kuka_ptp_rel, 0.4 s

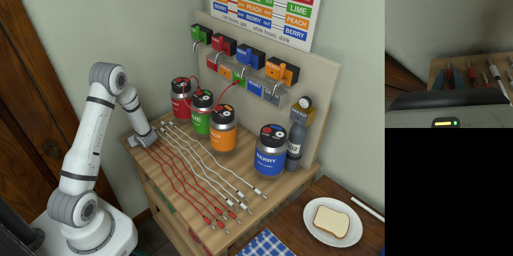R joints -12 46 124 114 49 12, 523 259 24, 26 77 -59, 95 -33 -1, 22. Torso joints 491. Base. Camera -83 -614 966, 57 47 -67, 56 -82 -9

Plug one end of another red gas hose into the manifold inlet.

PTP_REL {A1 -0.24, A2 0.84, A3 -0.34, A4 0.65, A5 0.16, A6 -0.63}
